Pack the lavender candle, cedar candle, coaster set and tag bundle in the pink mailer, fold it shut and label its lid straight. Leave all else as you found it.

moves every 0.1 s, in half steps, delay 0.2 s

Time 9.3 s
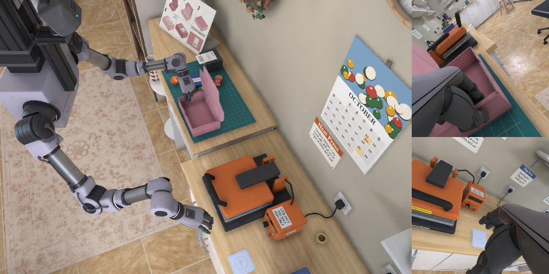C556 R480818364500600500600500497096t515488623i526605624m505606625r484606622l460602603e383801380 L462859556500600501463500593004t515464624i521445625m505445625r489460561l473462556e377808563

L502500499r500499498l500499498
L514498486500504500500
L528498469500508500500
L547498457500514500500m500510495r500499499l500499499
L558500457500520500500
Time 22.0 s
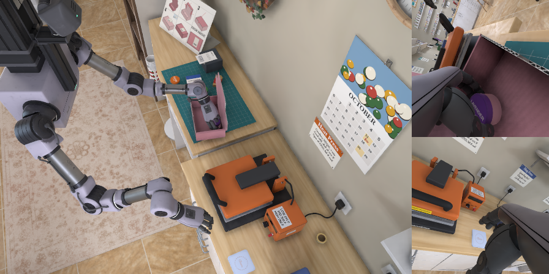C556 R480818364500600500600500497096t515488623i526605624m505606625r484606622l460602603e383801380 L502864515542590505489500599050t514486624i523420625m505421625r488457556l472460551e404799528

hold
hold
L500500500
hold
hold
hold
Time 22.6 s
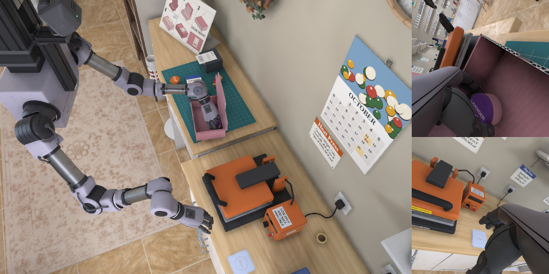C556 R480818364500600500600500497096t515488623i526605624m505606625r484606622l460602603e383801380 L502864515542590505489500599050t515486624i524420625m505421625r488457556l472460550e404799528

Lt502483498i499510499m500509498
Lt501495500i500503500m500503500
Lt500501500i500499500m500499500
hold
Li500499500m500499500
Lt500501500i500499500m500499500
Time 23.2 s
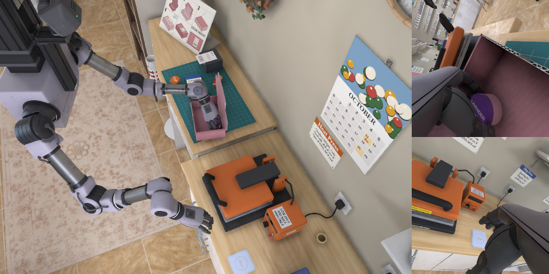C556 R480818364500600500600500497096t515488623i526605624m505606625r484606622l460602603e383801380 L502864515542591505489500599054t515488624i524419625m505420626r488457556l472460550e405799528

Lt500503500i500497500m500497500
Lt500504500i500496500m500496500
Li500498500r500501501l500501501
Lt500501500r500501505l500501504
Li500501500r500501505l501502506
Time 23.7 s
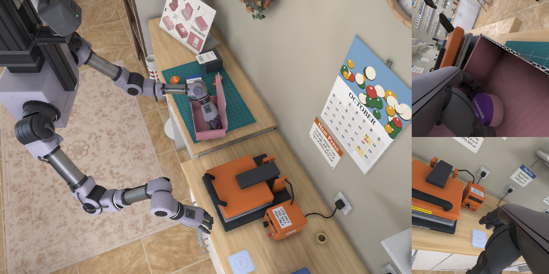C556 R480818364500600500600500497096t515488623i526605624m505606625r484606622l460602603e383801380 L502864515542590505489500599061t515491624i524415625m505416626r488457556l472460550e405799528

Lt500499500r500501505l500502506
Lr500501505l500501504
Lr500501504l500500503
Lr500501503
L500496500t500502500i500498500m500498499
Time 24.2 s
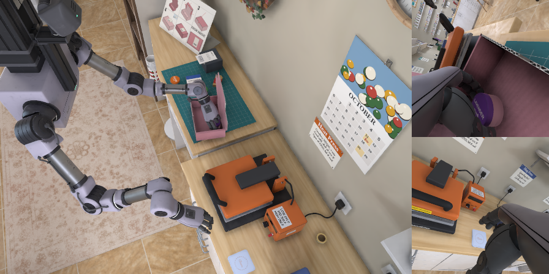C556 R480818364500600500600500497096t515488623i526605624m505606625r484606622l460602603e383801380 L502864515542590505489500599061t515491624i524415625m505415626r489459563l473463557e405799528

L497482499498502501500t500505500i500495500m500495499
L496464500t500508500i501492500m500492500
L496440500m500494500
L491422499
L477420501
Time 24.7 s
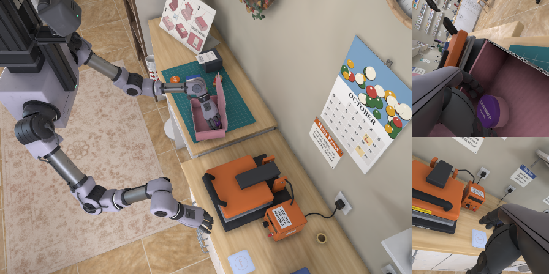C556 R480818364500600500600500497096t515488623i526605624m505606625r484606622l460602603e383801380 L501858515542591504490501599073t515497624i525409625m505409625r489460566l473462559e403800529

L457434505
L434448508
L424460510
L428472508
L440478507
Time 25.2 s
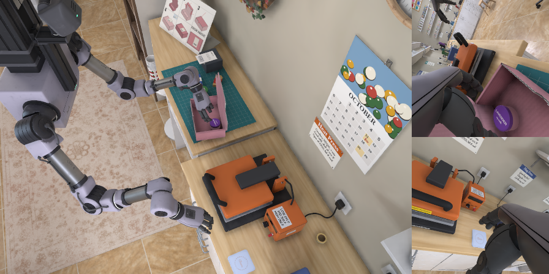C556 R480818364500600500600500497096t515488623i526605624m505606625r484606622l460602603e383801380 L490840515543590504490500599077t515499624i525407625m505407625r489460566l473462559e394807529

L467490503
L490498502
hold
hold
L496478500
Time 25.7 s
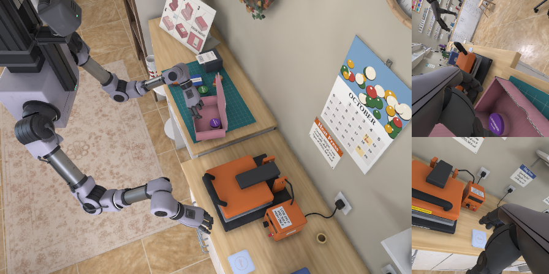C556 R480818364500600500600500497096t515488623i526605624m505606625r484606622l460602603e383801380 L480837517542591504490501599077t515499624i525407625m505407625r489460566l473462559e384813530

L489454500
L468448502
L447460502
L434482501
L438494502
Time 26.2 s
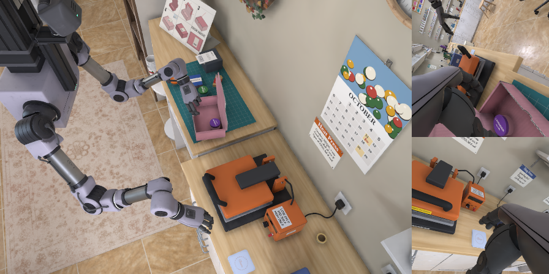C556 R480818364500600500600500497096t515488623i526605624m505606625r484606622l460602603e383801380 L476828517542590504490501599077t515499624i525407625m505407625r489460566l473462559e383813530

L460500502
hold
hold
hold
B501500500
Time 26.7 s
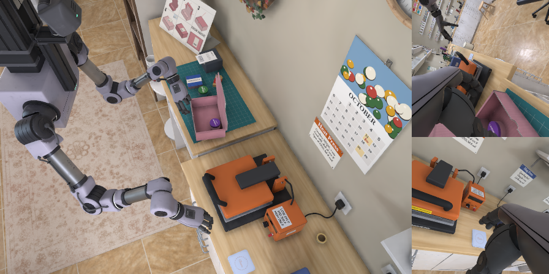C556 R480818364500600500600500497096t515488623i526605624m505606625r484606622l460602603e383801380 L465827517542591504490501599077t515499624i525407625m505407625r489460566l473462559e374817531

B510500497
L500500500 B525500491
B539500486
B544499485
B538499487
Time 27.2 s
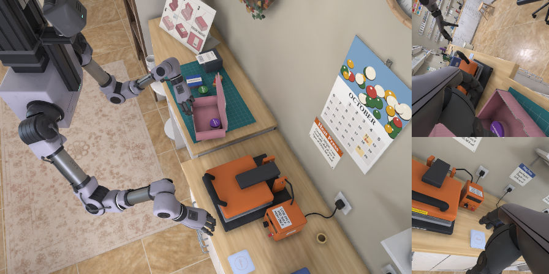C556 R482819363500600500600500496096t515488623i526605624m505606625r484606622l460602603e386801379 L469827516542591503491501600077t515499624i525407625m505407625r489460566l473462559e379817531

B522500492
hold
hold
hold
hold
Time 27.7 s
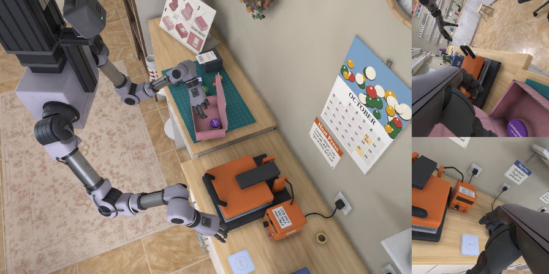C556 R494818356500600500600500493096t515488623i526605624m505606625r484606622l460602603e398801377 L487827510542591502494501600077t515499624i525407625m505407625r489460566l473462559e397817528

hold
hold
L499508520499490503500
L502516540497478503500
L501522560496470506500
